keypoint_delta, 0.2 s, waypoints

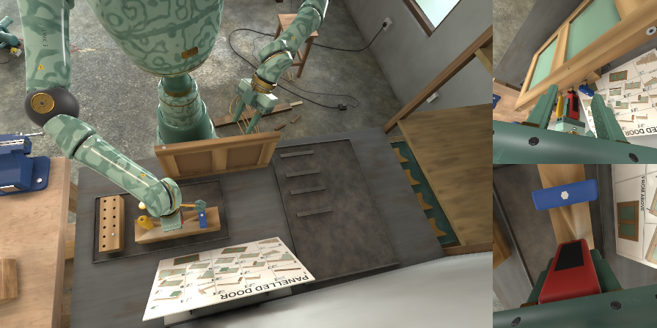R -130 799 187, 1 100 1, 24 1 -97, 42. L 61 653 444, -32 85 -42, 71 -8 -70, 46. Base. Camera 961, 10 90 43, 99 -11 0

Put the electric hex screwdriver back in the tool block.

R500499500502499493497500510 L467494466510521533534523551 B500500500
